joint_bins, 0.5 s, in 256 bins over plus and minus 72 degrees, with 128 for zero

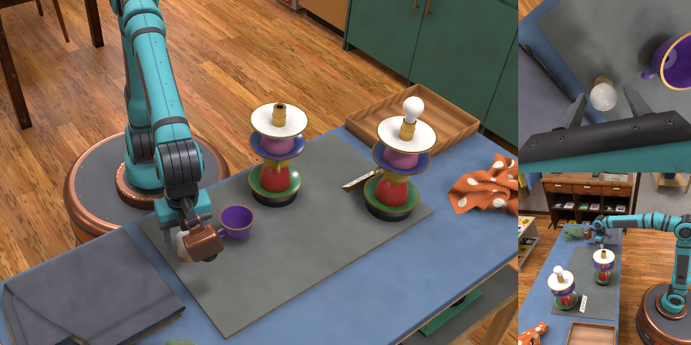R joints 13 8 98 0 74 -3, 716 -149 64, 0 0 -100, 17 98 0, 66. Camera 1503 -449 1022, -63 39 -67, 50 87 3

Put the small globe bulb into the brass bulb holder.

128 128 126 128 130 128 91
